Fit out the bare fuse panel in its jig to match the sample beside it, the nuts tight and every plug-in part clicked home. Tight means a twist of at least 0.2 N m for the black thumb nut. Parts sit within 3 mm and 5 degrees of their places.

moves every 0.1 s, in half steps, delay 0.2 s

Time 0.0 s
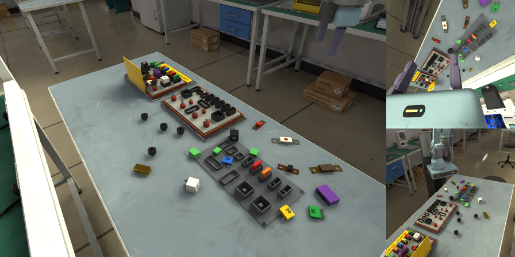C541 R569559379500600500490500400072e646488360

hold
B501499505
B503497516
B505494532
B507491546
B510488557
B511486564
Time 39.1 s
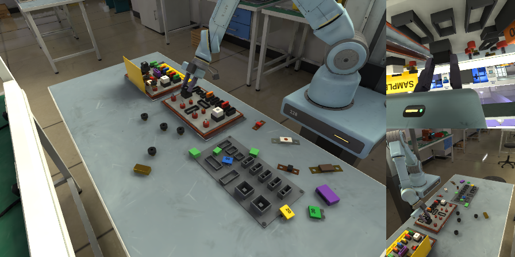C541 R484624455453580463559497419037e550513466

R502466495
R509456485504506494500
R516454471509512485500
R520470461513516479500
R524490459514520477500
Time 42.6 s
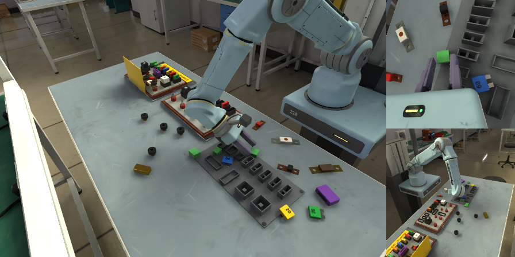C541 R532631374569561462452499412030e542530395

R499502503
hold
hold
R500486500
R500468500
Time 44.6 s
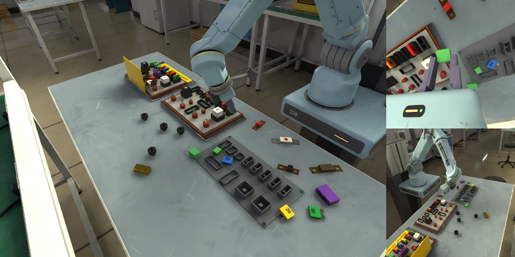C541 R521612405535593513539498408025e559507405

R472500562477438529500
R475502558475444523500
R479502552475450519500
R481500547477454516500e501490574
R484498544475456513500e498496572
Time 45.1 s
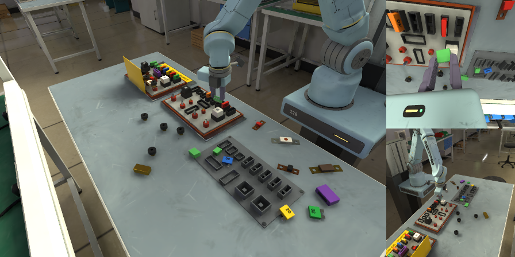C541 R513613423504600503583499444025e564499421

R483500542476456510500e493502581
R485500541475458508500e489508587
R486500543474458505500
R486498545473456503500
R485500547471450499500
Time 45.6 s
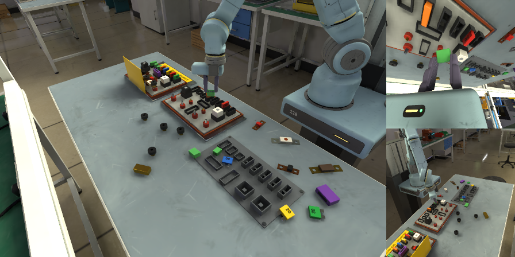C541 R509612434497598480599500483025e562498443

R484500555466444497500
R484500561464440491500
R486502565464438487500
R488518555470446486500e453582580
R492538542477460488500e458586576
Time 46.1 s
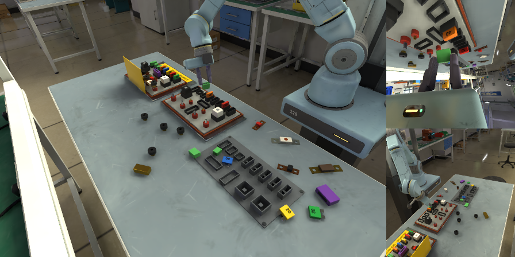C541 R505612449517587454594500534025e556509469

R496544526488476492500e472572562
R498538512e486548543
R500524500e496524521
R499510498
R500502500500500500500
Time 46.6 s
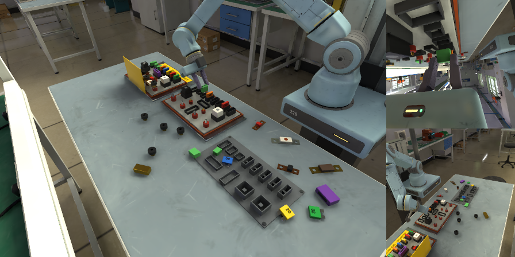C541 R503621457536578449582500557025e547528487

hold
hold
R498504501
R499508503
R499514503
R501520502
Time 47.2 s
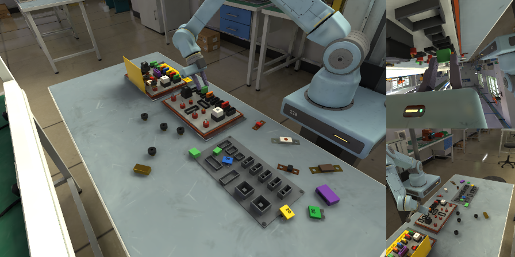C541 R503622457536578449582500557025e547529488

R500524500
R500524500
R500522500
hold
R501506502
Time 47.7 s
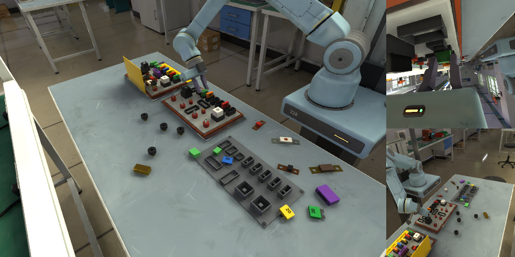C541 R503626458536578448582501557025e545532489

R501500502
R501496502
hold
hold
R500498500500500500512
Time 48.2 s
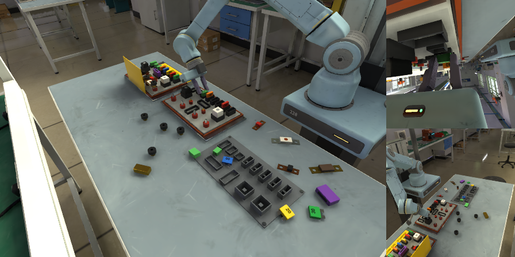C541 R503627458536578449582500557025e545532489

R501500502
R503500503
R506498504
R505482502
R503466497500502500500
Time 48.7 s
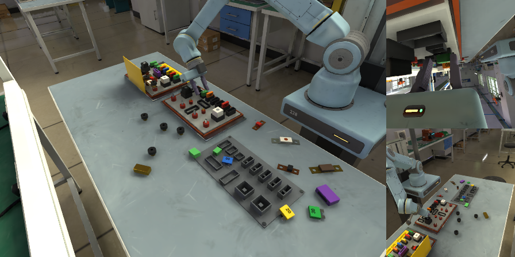C541 R503627458536578449582500557037e545532489

R507456482503512503500
R515456463509526505500
R524470442516542508500
R529488425521556509500
R537498417525564507500
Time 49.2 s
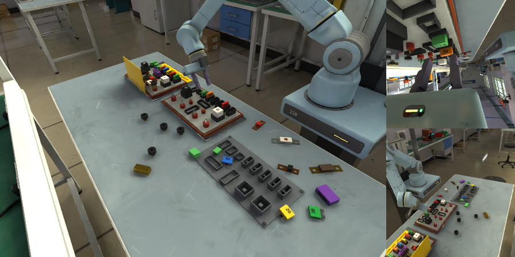C541 R505618454529581449587500549037e551522486

R539502416526566504491
R535502424525560503500
R531502435523552499500
R529502440521546498500
R527502445518542497500
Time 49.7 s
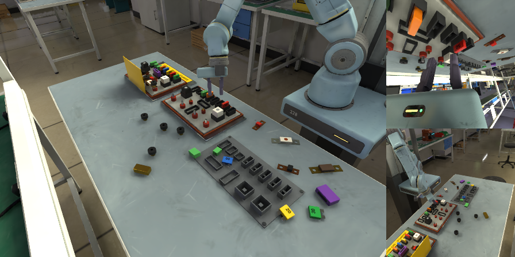C541 R515617433498592461600499494028e562503465

R525502451515540494500e512482421
R524502453515538494500e511488428
R525502451515538494500e512490421
R527502450513538490500e514494420
R528504449512540488500e517498421
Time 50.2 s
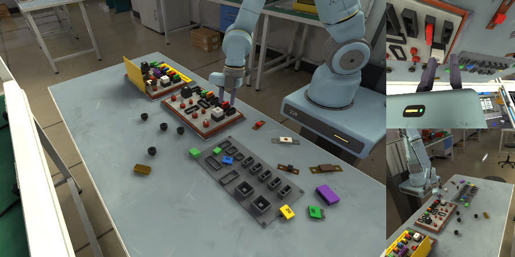C541 R522618418491598480589499454028e566497441

R528502449513540490500e515500428
R532502443514544487500e514502431
R534502436513550484500
R539504427513556479500
R548504419511562476500
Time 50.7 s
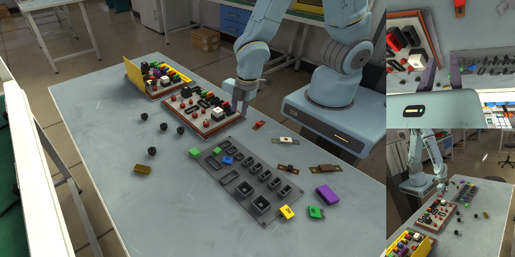C541 R530618403496600496565499424028e570496421

R552504411508566473500
R554502406505568472500
R552502407503568471500
R551502405498568468500
R548508408495564472500
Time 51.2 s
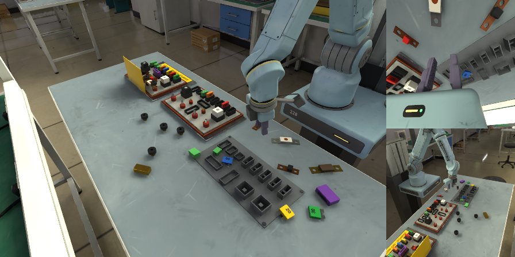C541 R543619380519598501511499401028e573500402

R540520420493556477500
R529530440492542482500
R512534471
R501528493497506497500
R500514500
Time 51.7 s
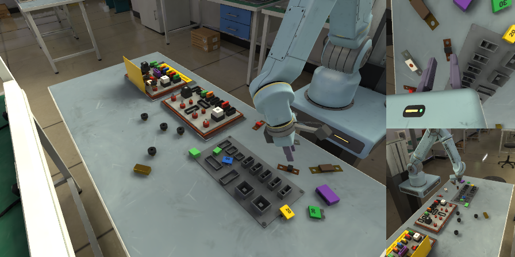C541 R555623358537591482457500410028e569506394

R498504501
hold
hold
R501518502501498502500
R502534506
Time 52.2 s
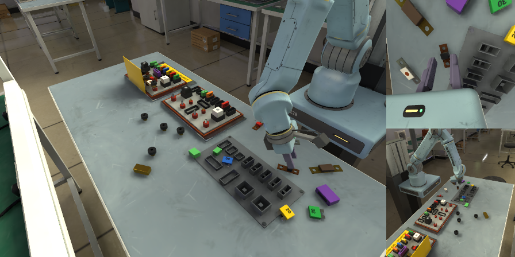C541 R555627357538590480455499411028e566509393

R502538504
R501530502500500500472
R502516504
R503504507
hold
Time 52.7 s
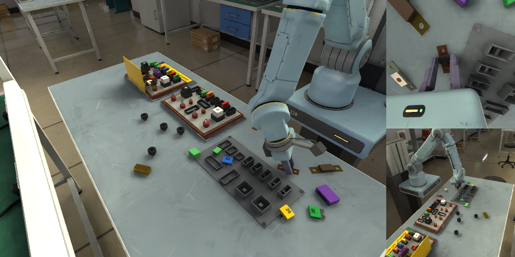C541 R556634358538591481456500410019e562513390

hold
hold
hold
R500484500
R500466500
R501452502
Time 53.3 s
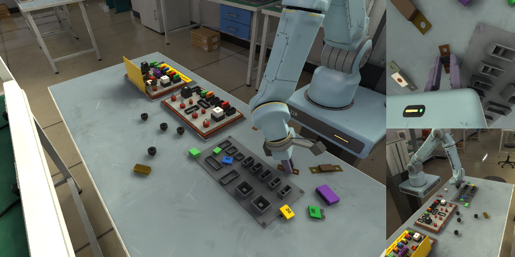C541 R556634359538591481456499410017e562513390

R494446507500498500500
R477452527500488500500
R457464548502480499500
R441480566502476499500
R436490575500472500500
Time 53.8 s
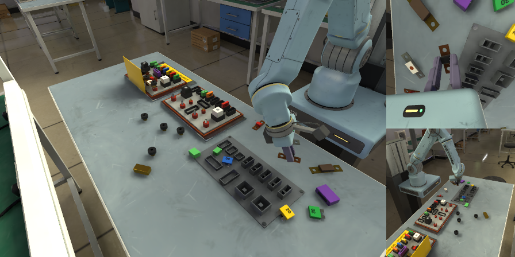C541 R554622361538591482459499409017e568506396

R433494578500470500500
R432494576502470499500
R430494577502470499500
R431494579500470500500
R433494578500470500500
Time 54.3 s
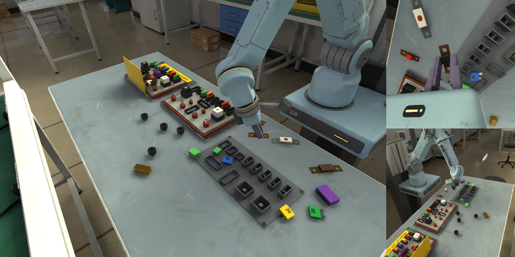C541 R537618381542591493484500401017e560507405

R432494576501470502500
R432492576501470502500
R431492579500470500500
R432494576502472499500
R432494576502472499500
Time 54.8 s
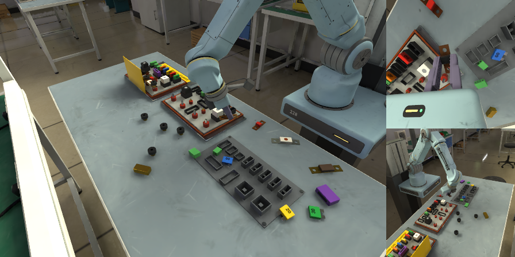C541 R518616403542591505513500401017e551510413

R432494576500470500500
R430494577501470502500
R432492576501470502500
R434494575500472500500
R443506565500476500500
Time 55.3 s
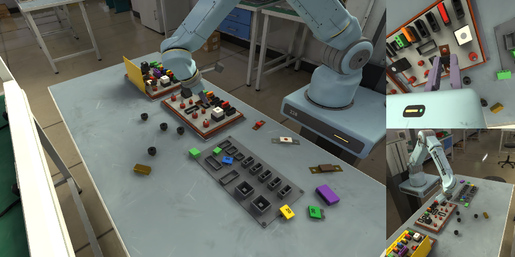C541 R499615424539591517540500408017e542517421

R456518549501482502500
R474526526501488502500
R490526508
R499516498
R502506499
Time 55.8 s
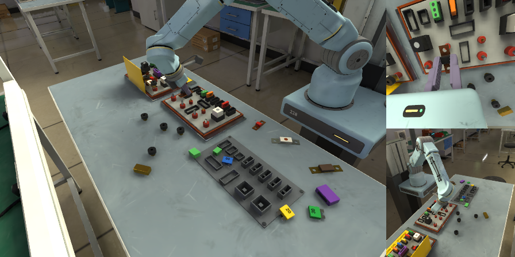C541 R485617439534591524558500418017e535524427

hold
hold
R499504498501502497500
R501510497
R500518500
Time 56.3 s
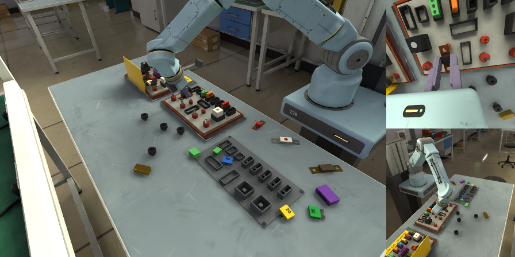C541 R485620440534591524558500418017e534525427

R500522500
R500526500
R500522500
R500512500
hold
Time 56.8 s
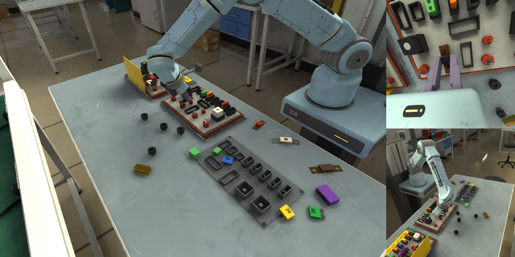C541 R485625439535590524557500418017e532528427

hold
R500500500500500500512
R501500497
R503500497
R504496494
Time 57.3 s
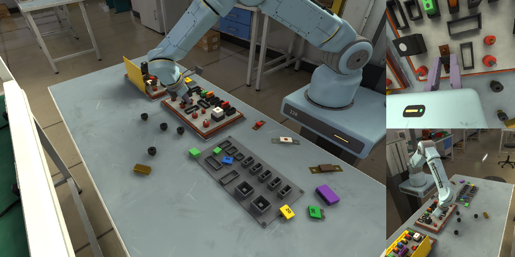C541 R485626439535590524557500418021e532529427

R503482497
R505466496
R520456491
R540456481500498500500
R564470471500496500500
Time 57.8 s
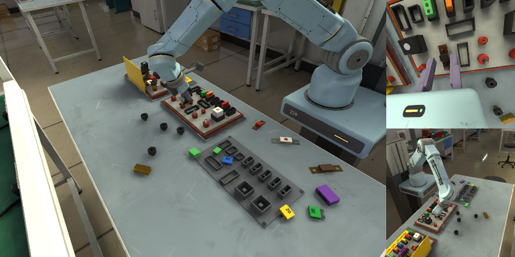C541 R487621438535590524557500418029e534526426

R580490462499494498500
R589502458499494498500
R592504457500492500500
R595506453500492500500
R595506453500494500500
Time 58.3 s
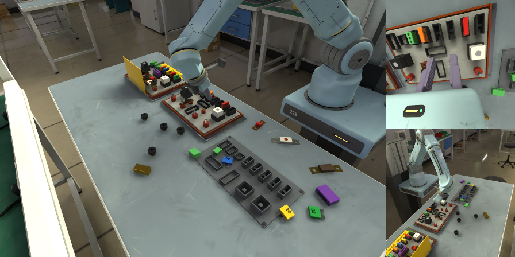C541 R507616429534590526561499421029e545513422

R592506457500494500500
R592506457499494498500
R594506454497494499500
R592508457498494501500
R582520463500494500500
